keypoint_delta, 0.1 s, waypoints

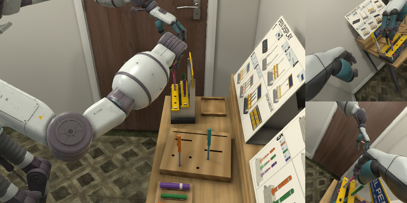R 47 589 1118, 11 94 31, 7 -32 94, 0, tips 23 58 149, 30 76 155, 5 76 155. L 46 575 1377, 12 99 -5, -92 12 38, 32, tips 23 -65 146, 30 -117 155, 6 -118 155. Base. Camera 769, -3 56 83, 100 6 0

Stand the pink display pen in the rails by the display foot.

R500524499503500501503500501t500505498i500497498m500496499 L500499500497501501505500498t500501501i500500500m500500500 B500500500
